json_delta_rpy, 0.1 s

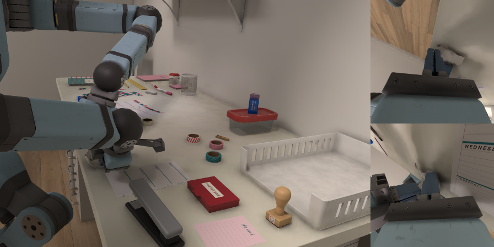R 518 82 16, -53 46 -71, 54 -47 -70, 0. L 457 90 44, -12 -37 -92, 66 66 -35, 2. Camera 905 -485 341, -31 90 -32, 94 34 6

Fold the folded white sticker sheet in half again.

{"right": {"position": {"x": 0.0, "y": 0.1, "z": 0.0}}, "left": {"position": {"x": 3.2, "y": 3.5, "z": -0.6}, "rotation": {"roll": -2.2, "pitch": 2.6, "yaw": 1.0}, "grip": 0.04}}
